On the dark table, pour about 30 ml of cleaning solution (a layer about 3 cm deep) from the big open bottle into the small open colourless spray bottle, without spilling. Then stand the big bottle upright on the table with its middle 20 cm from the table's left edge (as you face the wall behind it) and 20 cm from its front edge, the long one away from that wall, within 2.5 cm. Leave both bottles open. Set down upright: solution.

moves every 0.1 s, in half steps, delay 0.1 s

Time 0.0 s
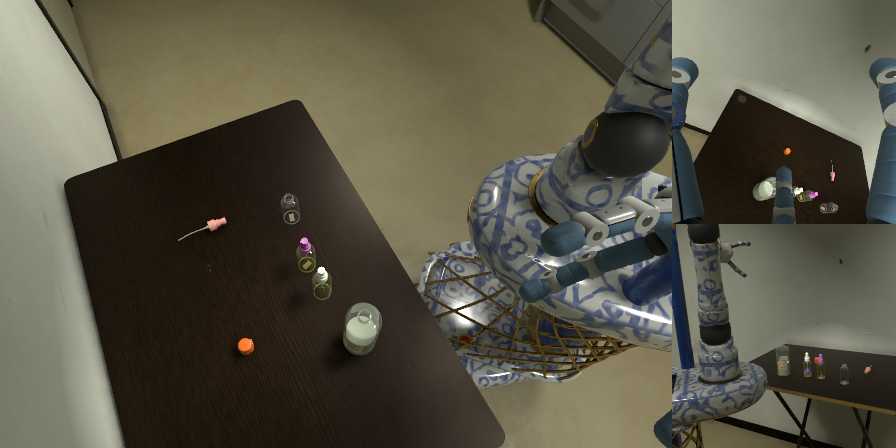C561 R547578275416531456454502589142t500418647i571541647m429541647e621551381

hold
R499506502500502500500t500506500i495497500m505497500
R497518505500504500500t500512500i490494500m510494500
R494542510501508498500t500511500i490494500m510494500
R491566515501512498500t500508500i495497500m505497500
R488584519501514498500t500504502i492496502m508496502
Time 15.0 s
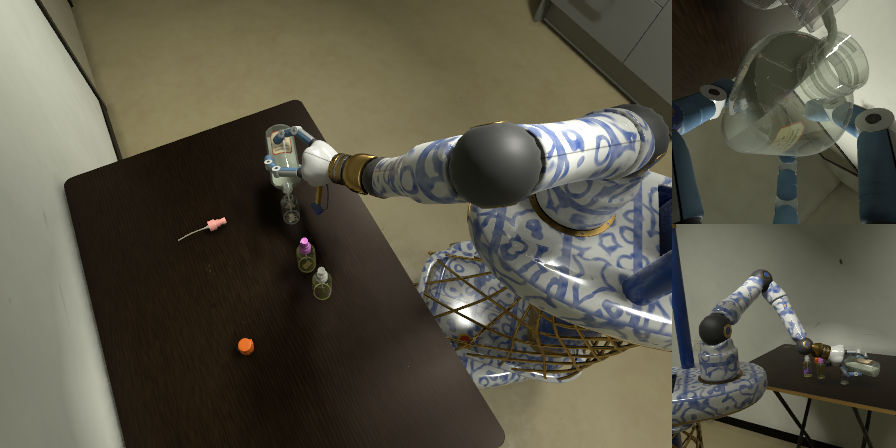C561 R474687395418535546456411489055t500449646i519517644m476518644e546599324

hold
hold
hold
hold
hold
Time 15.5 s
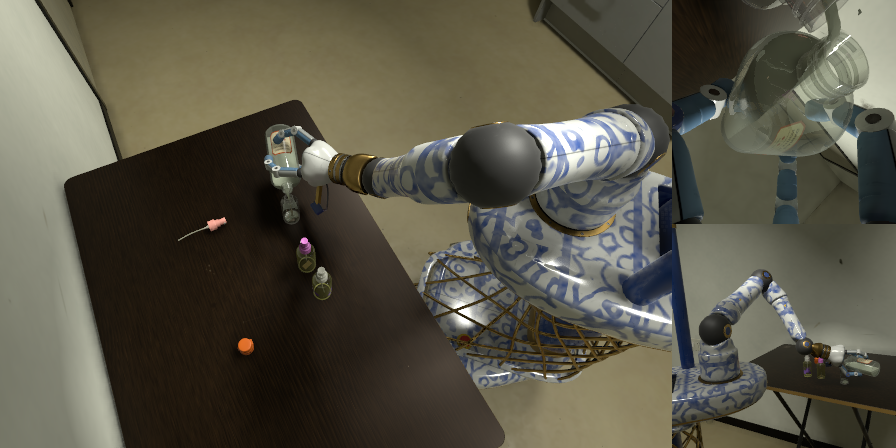C561 R474687395418535546456411489055t500449646i519517644m476518644e546599324

hold
hold
hold
hold
hold
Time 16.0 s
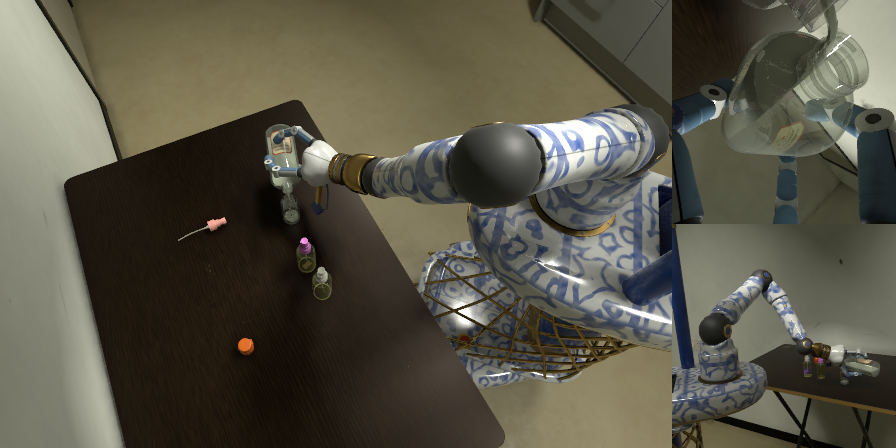C561 R474687395418535546456411489055t500449646i519517644m476518644e546599324

R501498498502500501500
hold
hold
hold
hold
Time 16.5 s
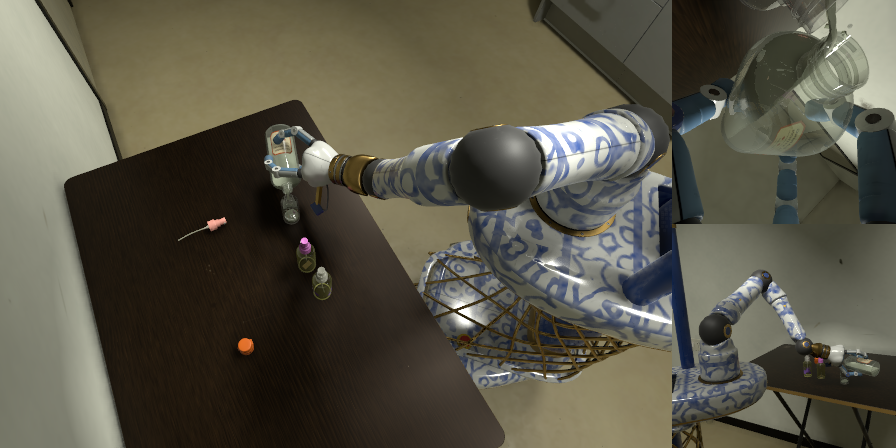C561 R474687395418534547457411489055t500449646i519517644m476518644e546599324

R500498500503500499500
hold
hold
hold
hold
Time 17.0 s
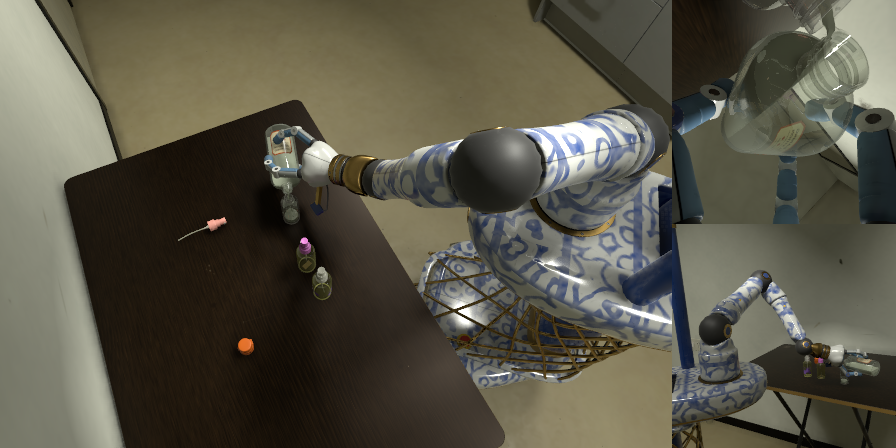C561 R474687395418534547456411488055t500449646i519517644m476518644e547600323

hold
hold
hold
hold
hold
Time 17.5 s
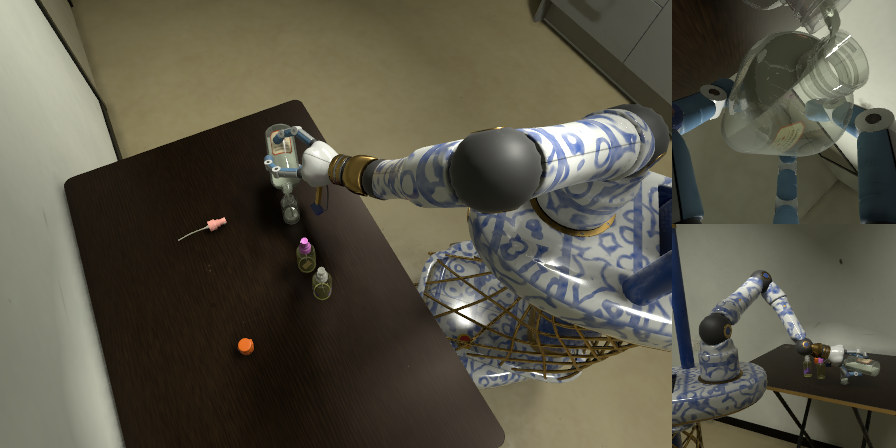C561 R474687395418534547456411488055t500449646i519517644m476518644e547600323

hold
hold
hold
hold
hold
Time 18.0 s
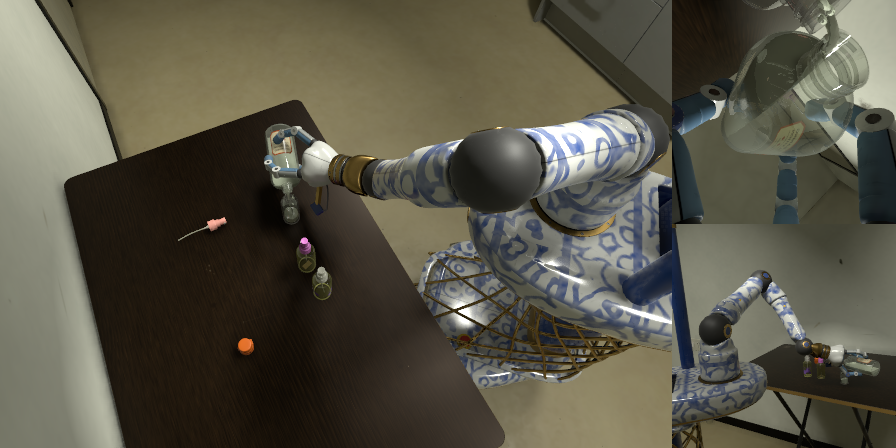C561 R474687395418534547456411488055t500449646i519517644m476518644e547600323

hold
R500498500502500501500
hold
hold
hold
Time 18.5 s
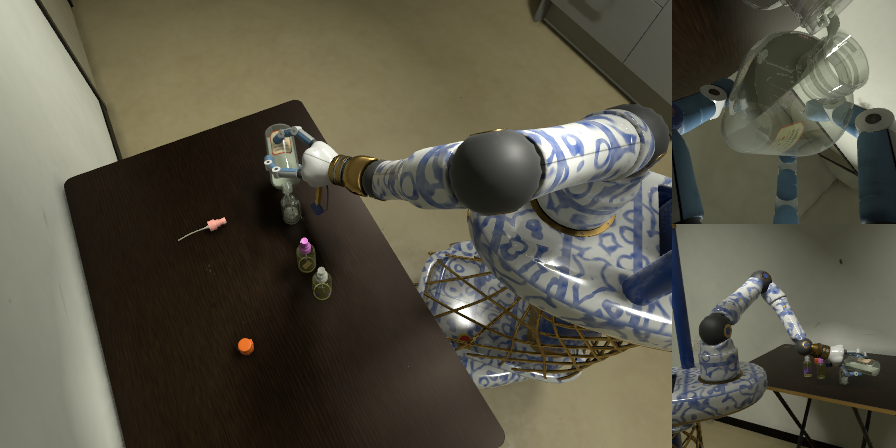C561 R474687394418533547457411487055t500449646i519517644m476518644e546600323

hold
R501498498503500499500
hold
hold
R501500503496500500500
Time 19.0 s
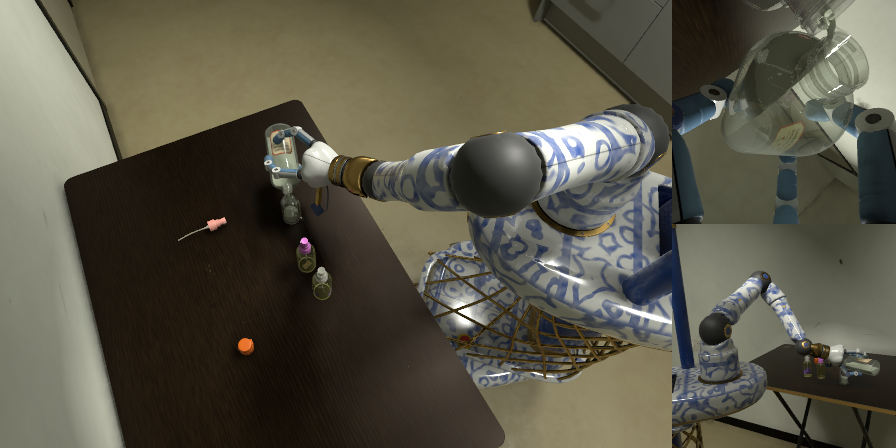C561 R474686394418532548456411486055t500449646i519517644m476518644e547600322

R501504503489500498500
R500508504485500498500
R500510504483500497500
R500510504483500497500
R500506504483500497500
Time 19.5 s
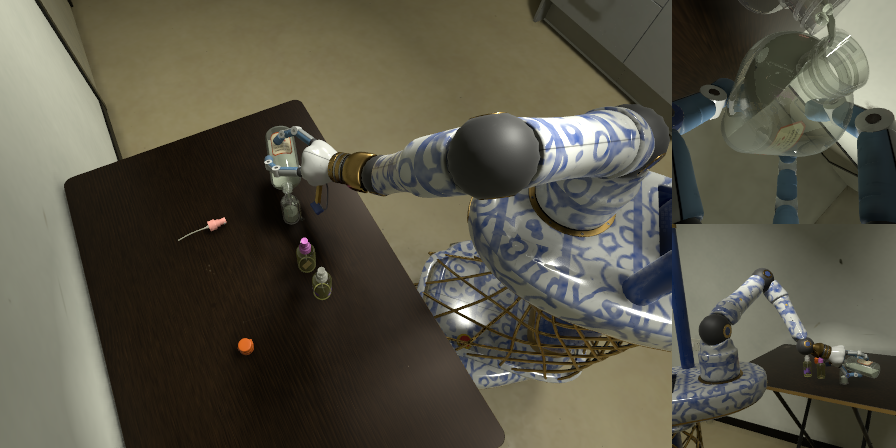C561 R474688395419538544455411495055t500449646i519517644m476518644e546597327

R500502504485500498500
R500498504488500497500
R501496503492500497500
R499494502494500499500
hold
